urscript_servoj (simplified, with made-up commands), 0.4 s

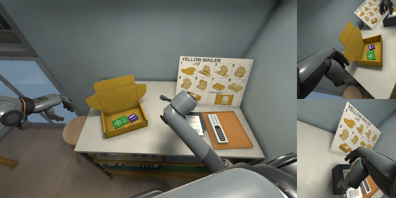R joints -9 21 -19 125 -20 -99 71, 438 -303 138, 1 -1 -100, 58 -81 1, 70, tips 17 3 124, 27 89 125, 6 90 125, -17 91 121. L joints 9 61 -13 124 69 -59 -6, 528 230 220, 7 -8 -99, -72 69 -11, 34, tips 17 -22 124, 26 -72 125, 6 -72 125, -15 -72 121. Torso joints 793. Base. Head -17 50. Camera 124 -22 693, 61 -19 -77, -29 -96 0
right: servoj([-0.1550, 0.3609, -0.3359, 2.1888, -0.3507, -1.7342, 1.2416])
right: rq_move(69)
right: set_thumb([0.017, 0.003, 0.124])
right: set_index([0.027, 0.089, 0.125])
right: set_middle([0.006, 0.090, 0.125])
right: set_ring([-0.017, 0.091, 0.121])
left: servoj([0.1507, 1.0711, -0.2316, 2.1571, 1.1976, -1.0346, -0.0983])
left: rq_move(165)
left: set_thumb([0.017, -0.022, 0.124])
left: set_index([0.026, -0.072, 0.125])
left: set_middle([0.006, -0.072, 0.125])
left: set_ring([-0.015, -0.072, 0.121])
set_torso([0.793])
set_base([0.000, 0.000, 0.0000])
set_head([-0.2952, 0.8740])

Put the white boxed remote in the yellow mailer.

right: servoj([-0.1872, 0.3324, -0.2068, 2.1700, -0.3782, -1.8231, 1.3530])
right: rq_move(67)
right: set_thumb([0.017, 0.003, 0.123])
right: set_middle([0.006, 0.091, 0.124])
right: set_ring([-0.017, 0.090, 0.121])
left: servoj([0.1505, 1.0718, -0.2306, 2.1581, 1.1980, -1.0350, -0.0977])
left: rq_move(166)
left: set_thumb([0.017, -0.021, 0.124])
set_base([0.000, 0.000, -0.0003])
set_head([-0.2937, 0.8732])
